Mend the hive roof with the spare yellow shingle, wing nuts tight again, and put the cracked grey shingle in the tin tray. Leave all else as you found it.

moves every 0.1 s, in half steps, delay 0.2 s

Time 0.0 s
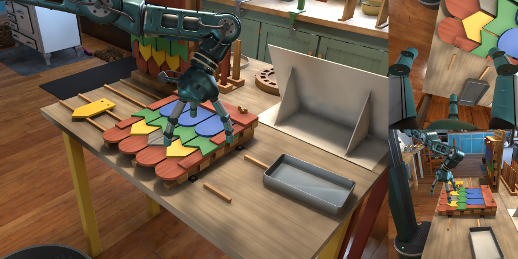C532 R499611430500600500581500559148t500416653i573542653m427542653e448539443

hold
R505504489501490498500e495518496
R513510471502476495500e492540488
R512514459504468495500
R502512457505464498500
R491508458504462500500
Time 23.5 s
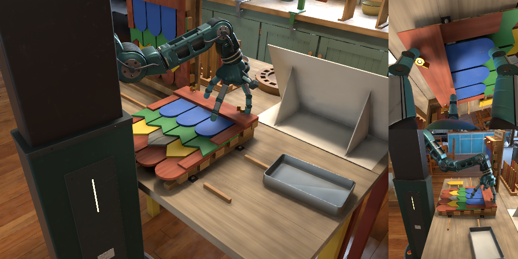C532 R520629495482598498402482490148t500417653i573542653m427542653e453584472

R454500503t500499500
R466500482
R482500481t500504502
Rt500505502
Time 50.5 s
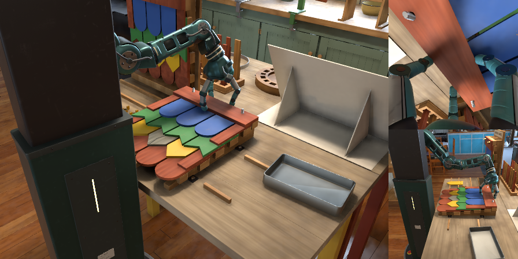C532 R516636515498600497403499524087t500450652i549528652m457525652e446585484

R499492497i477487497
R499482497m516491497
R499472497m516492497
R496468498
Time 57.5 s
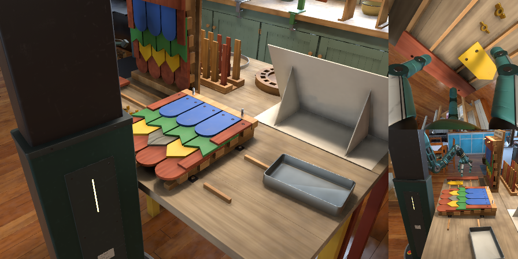C532 R417629549501600502448502415118t500442652i575543652m450529652e402603473

R587500441501532498500
R587500441500532500500
R585502440502532501500
R585500440503534499500
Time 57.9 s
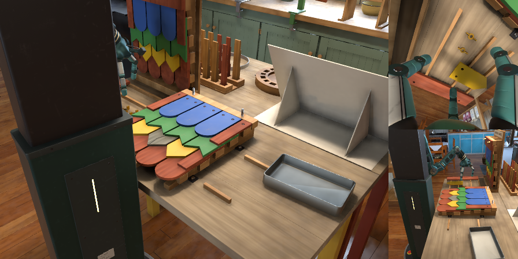C532 R435629536501600504429504430118t500442652i575543652m450529652e405605466

R585500440501534498500
R587500441501532498500
R587502441503532499500
R587500441503532499500
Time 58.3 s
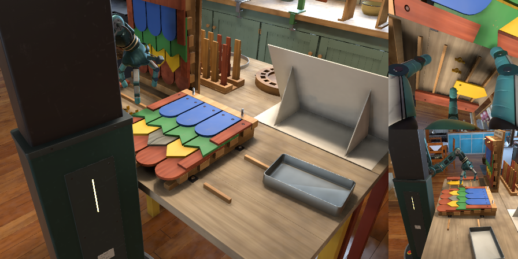C532 R454629523502600506414504449118t500442652i575543652m450529652e407605462

R586500442501532498500
R586500442501532498500
R587500441503532497500
R585500440503532497500
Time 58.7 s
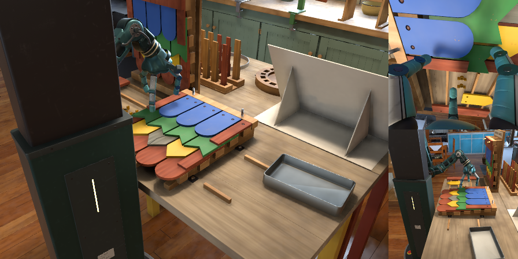C532 R472629511503600507404505471118t500442652i575543652m450529652e412604462

R585500440503534499500
R586500442501534498500
R586500442501532498500
R587500441503532499500
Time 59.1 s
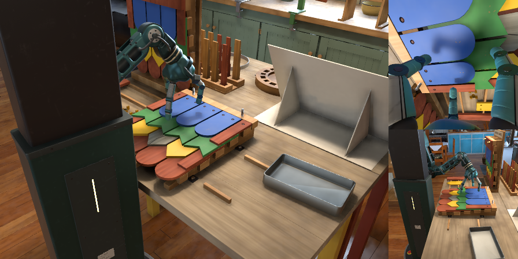C532 R490629498505599509400505495118t500442652i575543652m450529652e420603463

R582502441503532499500
R566504451501526498500
R546506466501518498500
R523504484500510500500
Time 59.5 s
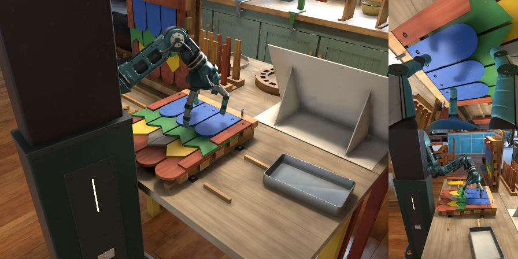C532 R508630485507599510402505518118t500442653i575543652m450529652e431599463

hold
R500500500
hold
hold
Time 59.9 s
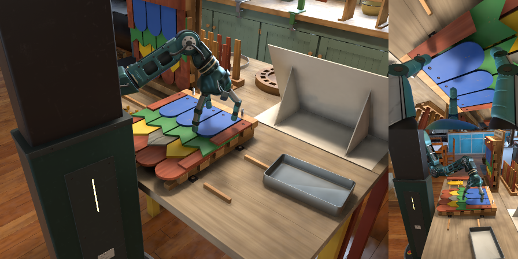C532 R513630482507599509403505524118t500442653i575543652m450529652e433598462

hold
hold
R500508500
R500518500499500497500
R498524499
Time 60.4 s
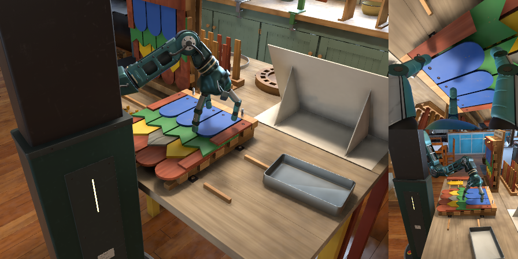C532 R513631482508599509403505524118t500442653i575543652m450529652e433598462

R498524499
R503516503501498498500
R506508505
R508504510
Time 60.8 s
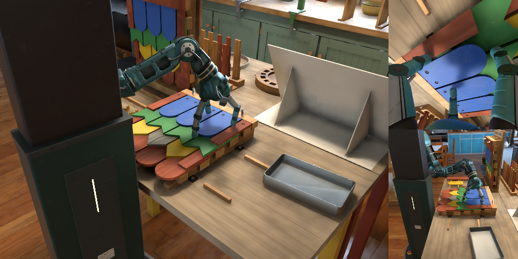C532 R513636482509599509403507524118t500442653i576544651m450529652e431599462

R512502512i497498501
Ri494497502
R503500503500500500500i492495503
R501498503499500502500i490494504
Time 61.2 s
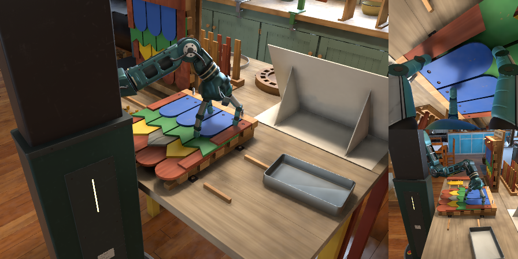C532 R515636484509599509403507524120t500442652i578545650m450529652e432598463

R503498503496500505500i489493505
R505496504490500507500i488493505
R507494508486500511500i488493505
R508492510484500517500i489494505
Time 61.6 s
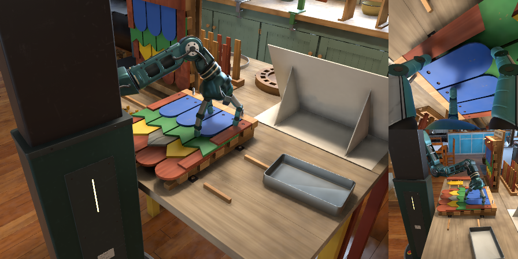C532 R514636484505600505403504524118t500442653i575543651m450529652e435597464

R510492511480500519500
R510492511478500519500i490494505
R510492511478500519500m500500501
R508494510481500518500
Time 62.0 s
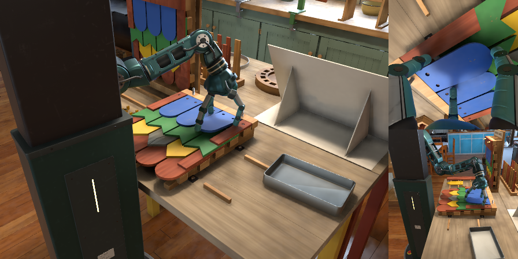C532 R515634485492599491403494524119t500442653i576544652m450529652e443591470

R507494508484500517500i490494504
R506496507488500512500i492496502m501500501
R506498507490500507500i495497501
Ri496498500
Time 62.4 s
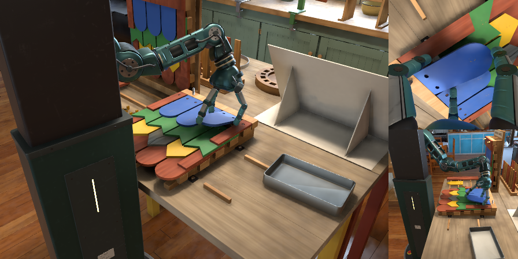C532 R516633485480596479404486525119t500442653i576544652m450529653e451585475

Ri494497502m501500500
R503502503500500500500i492495503m500500499
Ri490494504m499500498
Ri488493506m498501498
Rt500506500i493496504m508495499
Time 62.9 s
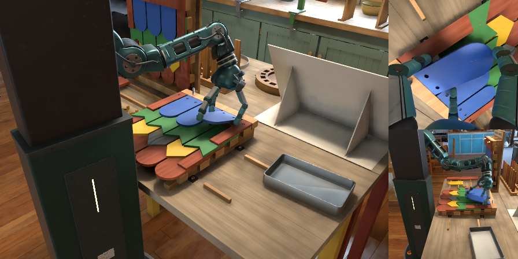C532 R516633486479595477404485525119t500442653i577545650m451528653e452584476

R503500503t500508500i492495505m511494501
Ri490494505
Ri488493506m509495501
Rt500509498i486492506m514492500
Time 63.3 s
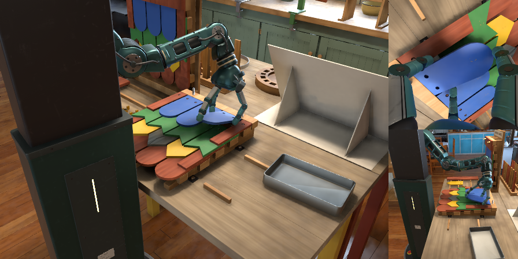C532 R516633486479595477404485525111t500448653i577545651m456525653e452584476

Rt500510498
Ri489493504
Rt500509498i491495503
Ri493496502
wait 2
Ri505503497m508495498
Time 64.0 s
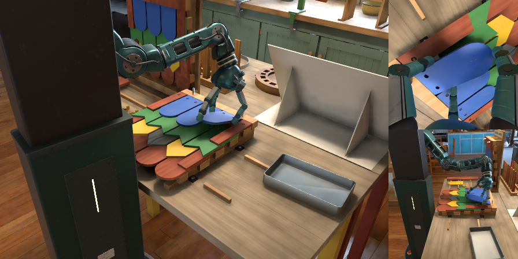C532 R516633486479595478404485525110t500449651i578545650m457525653e452584476

Ri508504496m511494498
R502500501i509505495m513492498
Ri504502498m516490497
Ri498499501m518490497
Ri496497503
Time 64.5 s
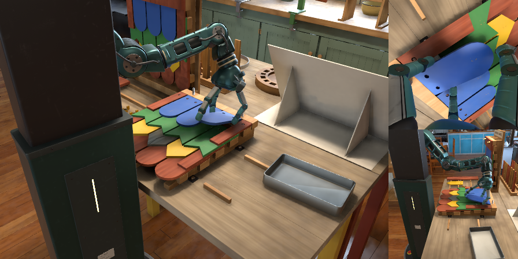C532 R516633486479595478404485525116t500449651i585549646m456525653e452584476

hold
hold
hold
hold
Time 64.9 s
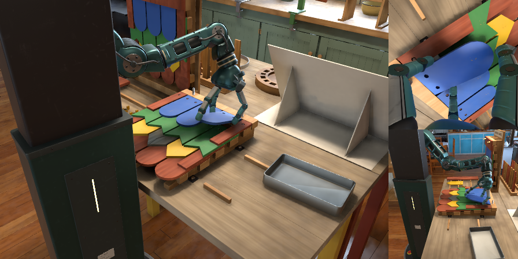C532 R516633486479595477404485525113t500448651i581547649m458524653e452584476

hold
R502498501497500501500
R500494500497500503500
R499490497497500503500
R495484496500500500500
R493472492511500490500
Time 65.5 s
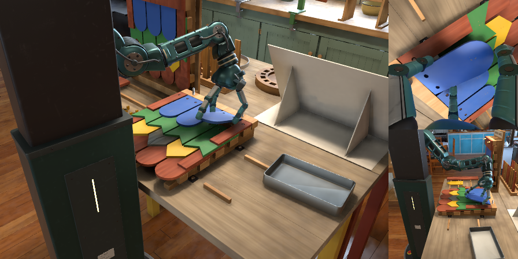C532 R516632486478594476405484526113t500447651i581547649m459524653e452583476

R488464488519500482500
R490472489515500487500
hold
hold
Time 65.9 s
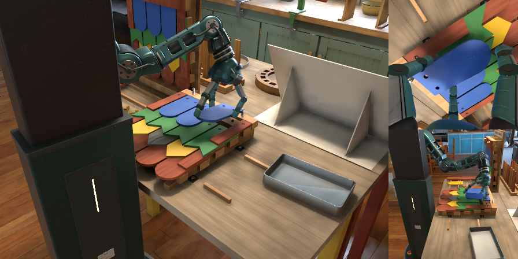C532 R514626484487598485403491524113t500447651i581547649m459524653e447588472

R501502503500500500500
hold
hold
hold
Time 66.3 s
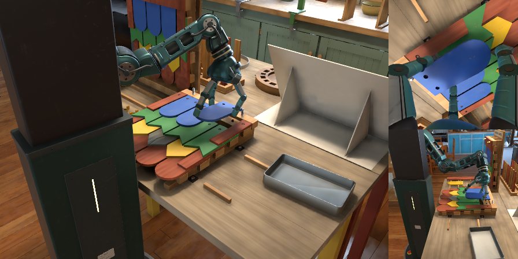C532 R515626484487598485403491524113t500447651i581547649m459524653e447588472

hold
R491500511
R478500525
R460500539503502499500
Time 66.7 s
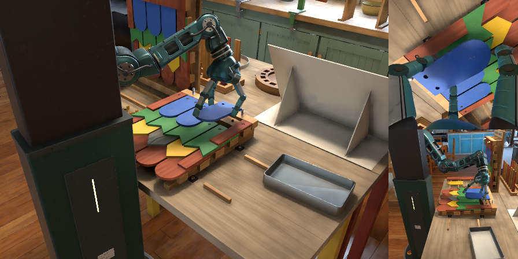C532 R514626485487598485403491524113t500447651i581547649m459524653e447588473

R448500551
R438500559501504498500
R433498569503504499500
R430500571
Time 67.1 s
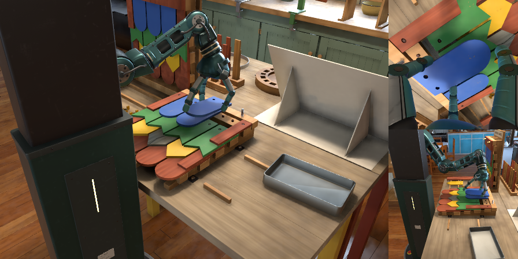C532 R503626495488598487404492526113t500447651i581547649m459524653e440591476

R430500571502502501500
R431500569503504499500
R430498571
R430500571503504499500
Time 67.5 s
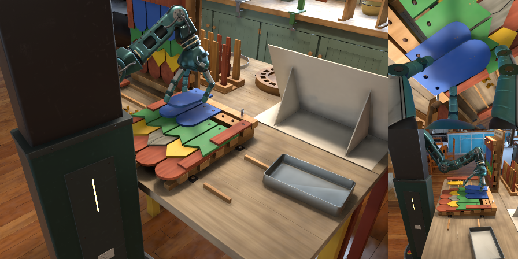C532 R489626510489599489404492528113t500447651i581547649m459524653e433593481

R430500571
R430500571503502499500
R431498569503504499500
R431500569503504499500
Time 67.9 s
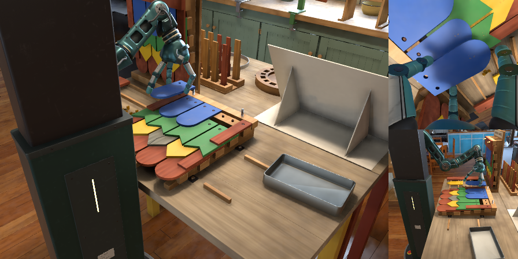C532 R474626526490599490405493530113t500447651i581547649m459524653e426593488

R430500571504504500500
R428500570507502499500
R429498569510502498500
R429498569511504496500
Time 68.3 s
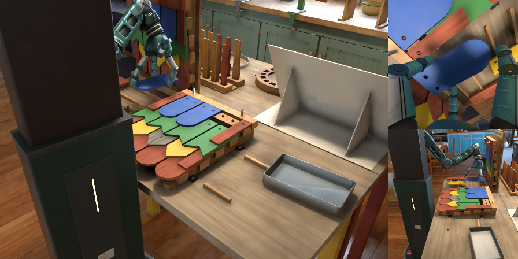C532 R459626541491599494405493532113t500447651i581547649m459524653e420591495

R432504568511504496500
R438522564504502500500
R446542556497502503500
R466568535494502504500
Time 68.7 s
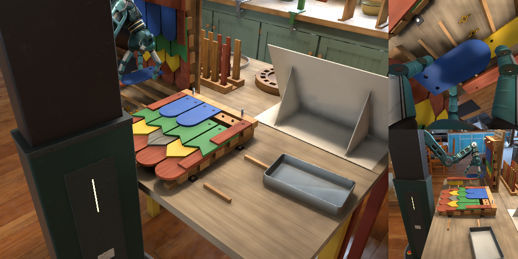C532 R445628555493600500406494534113t500447651i581547649m459524653e414589501

R487586514495500502500
R500578500
R501558498
R501536498
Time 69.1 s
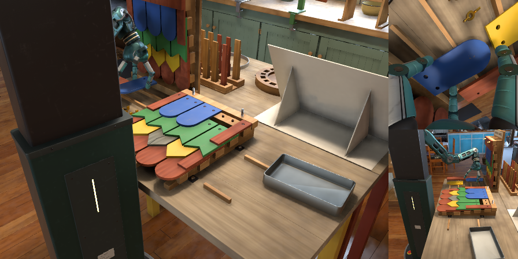C532 R440644560492600495406494535113t500447651i581547649m459524653e412586505

R500522500500500500500
R500510500
hold
hold
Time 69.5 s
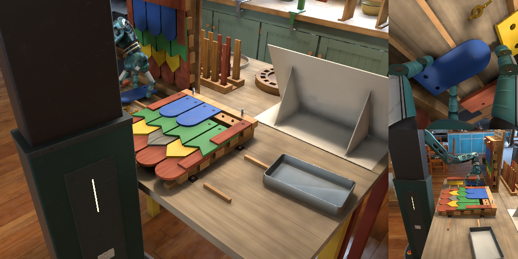C532 R440649560492600495406494535113t500447651i581547649m459524653e413586505

hold
Rt500493502i494497503m487507500
Rt500491502m482511499
Rt500490502m482511499
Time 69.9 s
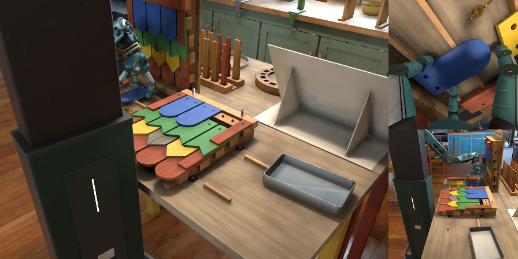C532 R440649560492600495406494535113t500446652i580546649m458524653e412586505

Rt500496500m491505499
Rt500502499m502499499
Rt500504499m507496499
Rm511494499
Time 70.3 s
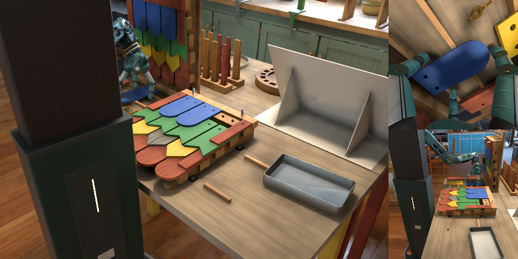C532 R440649560492600495406494534125t500439653i576544652m445532653e412586504

Rt500503500m505497500
Rm500500501
hold
hold
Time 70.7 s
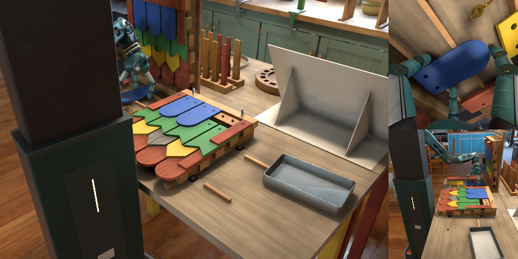C532 R440649560492600495406494535117t500443653i576544652m452528652e412586505

R500458500t500499500
R503418499
R513406486501500498500
R528422467501498498500
R546450446503498497500
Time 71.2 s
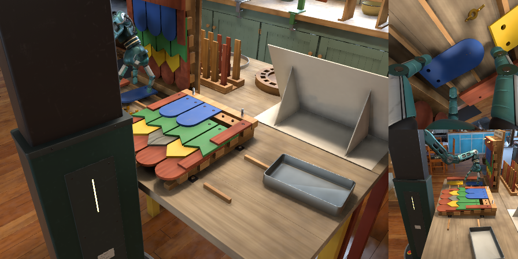C532 R441638560492600496406494535118t500442653i576544652m451529653e413587504

R560478431504496495500
R568494423502496495500
R570500424502496495500
R568502423503496493500
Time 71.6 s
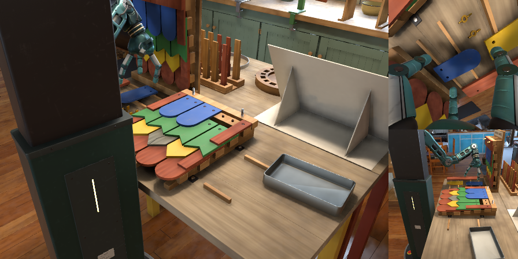C532 R451629548495600498405496532118t500442653i576544652m451529653e416593494

R568502423503496493500
R567500425503496493500
R567500425505498494500
R565500424505498494500
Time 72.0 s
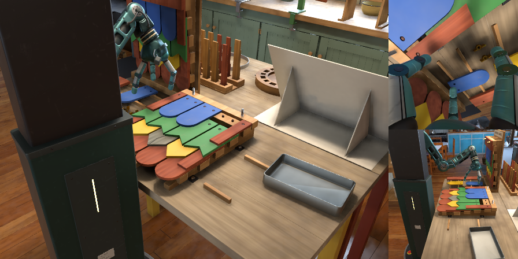C532 R466629532499600501404499530118t500442653i576544652m451529653e419598483

R567500425502496495500
R567500425503496493500
R567500425505496494500
R565500424505496494500
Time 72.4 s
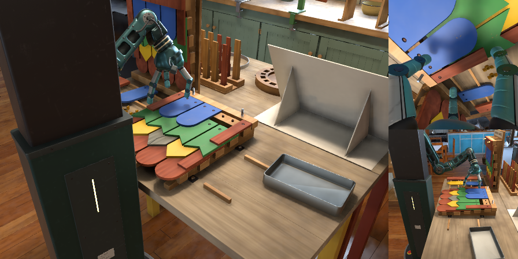C532 R480629516503600504404501527118t500442653i576544652m451529653e421600473

R565502426503496493500
R553506441502498495500
R537506458502500496500
R519504478
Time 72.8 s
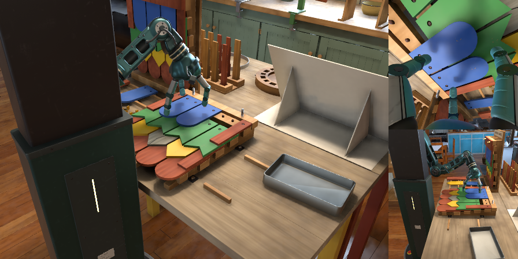C532 R494630500507599508403505524118t500442653i576544652m451529653e423601467

hold
R500500500
hold
hold
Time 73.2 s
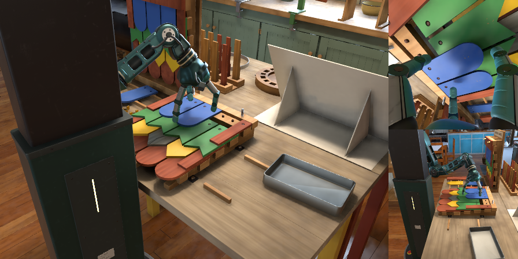C532 R498630496508599509403505525118t500442653i576544652m451529653e424601466

hold
hold
R499510502501498498500
R501520503
R501524503
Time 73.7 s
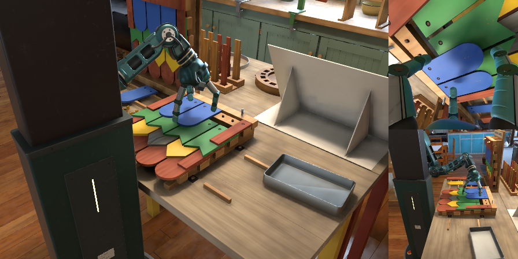C532 R498631496508599509403506524118t500442653i576544652m451529653e423601465

R501522503
R503516503501500498500
R506508507503500497500
R509504509
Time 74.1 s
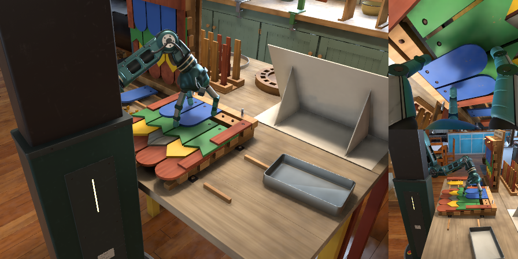C532 R498636497509599509403507524118t500442653i576544652m451529653e422602465

R510502511i496498501
R509502509500500500500i495497501
R505502504
R503500503497500501500
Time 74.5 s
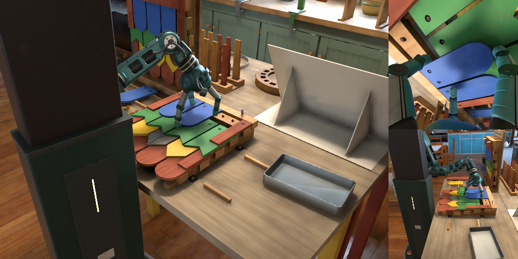C532 R500636499509599509403506524120t500442653i578545650m451529653e424601466

R503496503496500505500
R505494504491500509500m499500500
R506496505488500512500
R507494508482500516500
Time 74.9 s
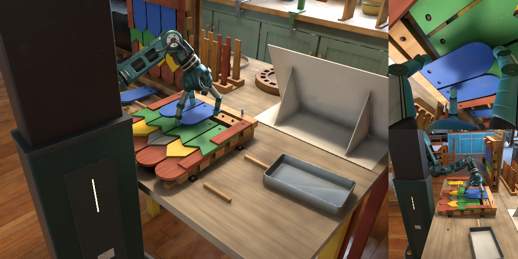C532 R500636499505600506403504524120t500442653i578545649m450529653e426600468

R507492508478500519500
R507492508477500520500
R507492508480500519500m500500499
R506494507481500518500
